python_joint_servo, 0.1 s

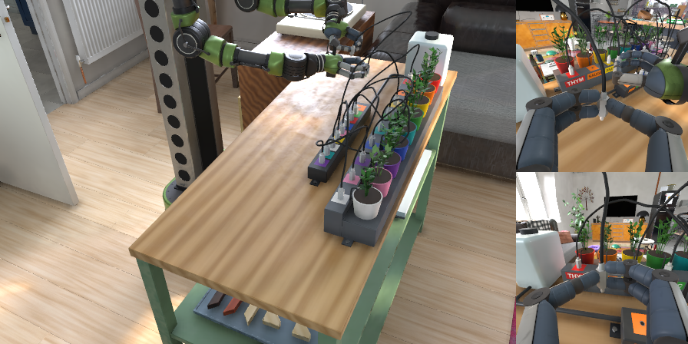R joints -14 -2 85 91 -35 -6, 640 -31 945, 99 16 -6, 16 -98 8, 6, tips 0 -12 129, 12 12 131, -12 12 131. L joints 6 -6 99 73 -85 14, 554 77 950, 77 -55 -32, -60 -80 -6, 7, tips 0 13 129, 12 -11 130, -12 -11 130. Torso joints 677. Base. Camera 1027 -1420 1627, -41 68 -61, 88 47 -6
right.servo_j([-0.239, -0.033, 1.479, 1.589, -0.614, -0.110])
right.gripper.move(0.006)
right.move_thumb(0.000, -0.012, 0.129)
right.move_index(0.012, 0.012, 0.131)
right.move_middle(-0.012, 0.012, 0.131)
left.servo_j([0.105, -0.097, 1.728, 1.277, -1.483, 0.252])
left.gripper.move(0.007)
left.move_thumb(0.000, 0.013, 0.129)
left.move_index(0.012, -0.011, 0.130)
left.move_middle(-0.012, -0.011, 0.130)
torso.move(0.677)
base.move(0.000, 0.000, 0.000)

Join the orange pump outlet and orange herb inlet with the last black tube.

right.servo_j([-0.258, 0.116, 1.227, 1.817, -0.539, -0.345])
right.gripper.move(0.000)
right.move_thumb(0.000, -0.004, 0.125)
right.move_index(0.012, 0.004, 0.126)
right.move_middle(-0.012, 0.005, 0.127)
left.servo_j([0.078, -0.050, 1.597, 1.374, -1.410, 0.132])
left.gripper.move(0.000)
left.move_thumb(0.000, 0.007, 0.125)
left.move_index(0.012, -0.003, 0.125)
left.move_middle(-0.012, -0.004, 0.126)
